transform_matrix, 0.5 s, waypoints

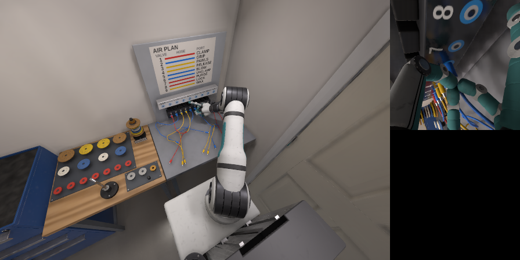R 748 -238 88, 74 46 -49, -67 52 -53, 5, tips 0 -9 130, 97 -32 141, 9 7 133, -8 7 132, -97 -31 140. Base. Camera 13 150 820, 57 -29 -77, -45 -89 0
matrix: -0.015 -0.671 0.741 0.748 -0.719 0.522 0.458 -0.238 -0.695 -0.526 -0.491 0.088; gripper: 0.005; thumb: 0.000 -0.009 0.130; index: 0.097 -0.032 0.141; middle: 0.009 0.007 0.133; ring: -0.008 0.007 0.132; little: -0.097 -0.031 0.140
base: 0.000 0.000 0.000

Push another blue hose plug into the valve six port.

matrix: -0.016 -0.672 0.740 0.726 -0.718 0.523 0.459 -0.241 -0.696 -0.524 -0.491 0.094; gripper: 0.034; thumb: 0.000 -0.024 0.132; index: 0.113 -0.036 0.129; middle: 0.015 0.022 0.133; ring: -0.014 0.020 0.132; little: -0.112 -0.036 0.130
base: 0.000 0.001 0.000
